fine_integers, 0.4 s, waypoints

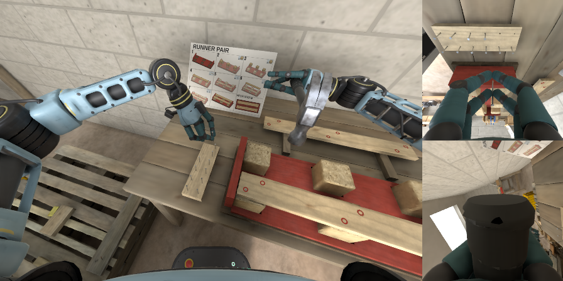R 589 -198 266, 37 93 0, -30 12 -95, 0, tips 19 21 128, 19 30 141, -19 14 140, -19 -12 140. L 460 13 137, -13 -45 -88, 95 -30 1, 0, tips 19 6 131, 19 -8 131, -19 -8 131, -19 8 131. Base. Head 0 50. Camera 132 -1 513, 63 0 -77, 0 -100 0
58893,-19758,26613,-14742,5426,-454,0,1858,2115,12815,1857,3007,14126,-1857,1394,14043,-1857,-1169,14009,45989,1318,13656,22527,16510,-5537,0,1878,613,13087,1857,-769,13106,-1857,-791,13118,-1857,834,13093,0,0,0,16,8801

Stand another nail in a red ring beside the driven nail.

58853,-19770,26683,-14768,5752,-158,0,1858,5429,9307,1857,-2725,12176,-1857,485,13890,-1857,-1210,13999,35250,-9517,13774,22887,16708,-5085,0,1878,555,13110,1857,-595,13033,-1857,-596,13035,-1857,642,13012,15,-2,-2,4,8805
